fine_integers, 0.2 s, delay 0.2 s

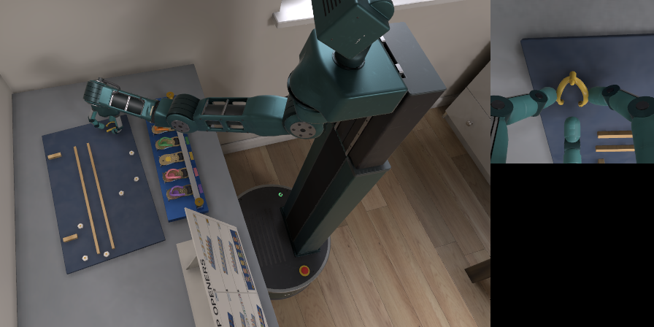R 608 -332 37, 19 2 -98, 39 91 10, 35, tips 0 -28 153, 24 14 153, -19 11 151. Base. Camera 419 488 1135, -19 -46 -87, -97 24 9
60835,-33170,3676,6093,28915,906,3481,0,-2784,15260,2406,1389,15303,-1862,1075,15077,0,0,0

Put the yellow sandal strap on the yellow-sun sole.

60863,-33194,7381,6091,28906,905,1992,0,-2362,15068,1906,1089,15153,-1842,1037,15063,-1,0,2
